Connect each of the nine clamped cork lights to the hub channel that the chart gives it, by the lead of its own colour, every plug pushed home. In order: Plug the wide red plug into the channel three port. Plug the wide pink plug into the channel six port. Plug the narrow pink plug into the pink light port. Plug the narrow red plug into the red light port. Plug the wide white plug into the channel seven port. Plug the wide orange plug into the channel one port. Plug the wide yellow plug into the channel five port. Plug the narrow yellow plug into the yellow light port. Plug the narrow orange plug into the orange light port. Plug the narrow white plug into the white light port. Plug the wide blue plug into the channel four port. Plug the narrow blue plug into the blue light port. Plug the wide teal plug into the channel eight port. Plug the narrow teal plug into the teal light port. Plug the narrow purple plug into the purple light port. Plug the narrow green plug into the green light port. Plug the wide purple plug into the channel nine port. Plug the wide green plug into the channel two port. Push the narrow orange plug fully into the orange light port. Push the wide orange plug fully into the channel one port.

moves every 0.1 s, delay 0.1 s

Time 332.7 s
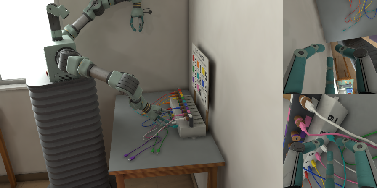C523 R525705632576565503435576498032t500476646i521512646m480512647e474621576 L490592763500600500537500407030t500523647i520489647m480489647e421548758

R454458524498500521500
R455465525498499528500
R456473528497498533500
R455479533497495536500t500504500i497498500m503498500e516461525
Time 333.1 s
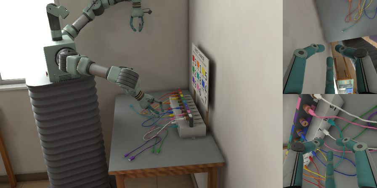C523 R511693639560580502420560497033t500475646i521512646m480512647e477611577 L490592763500600500537500407030t500523647i520489647m480489647e421548758

R452486543496487537500t500503499i496498498m504497498
R450492552494479536500t500509497i489493495m512493495
R450498560493472533500t500501499i498499499m503498499
R451503565492467529500t500507498i492495497m508495497
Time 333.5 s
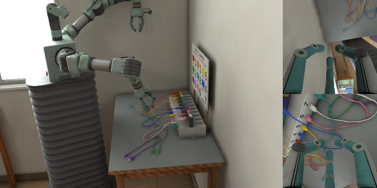C523 R496690652525597503405526482019t500481645i515508644m486508644e483602590 L490592763500600500537500407030t500523647i520489647m480489647e421548758

R454508568492463523500t500498502i503502503m495503503
R456511570492460517500t500502500i498499500m502499499
R458513571494456510500t500497502i505503503m495503503
R459514571497453505500t500498501i503502502
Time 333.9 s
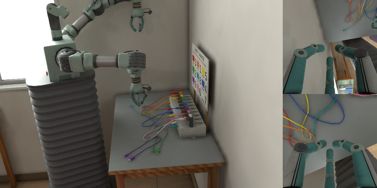C523 R481693673500600499416500445017t500482645i514508645m487508645e488604614 L490592763500600500537500407030t500523647i520489647m480489647e421548758

R462515571499451502500
R466518569500450500500
R472519566501450500500m499501500
R478521562501450500500
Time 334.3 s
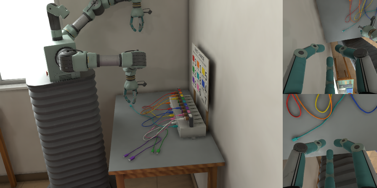C523 R469699698499600496462496408023t500480646i517510647m483509647e485612638 L490592763500600500537500407030t500523647i520489647m480489647e420548758

R484522556501453500500
R488523550501456500500
R492522543501463499500
R495520536501470499500
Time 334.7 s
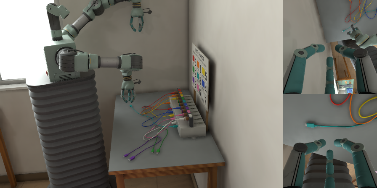C523 R466706714500600496505496400023t500480646i517510647m483510647e479621654 L490592763500600500537500407030t500523647i520489647m480489647e421548758

R497516528501478499500
R498511521501485500500
R499506512
R499502506500496500500
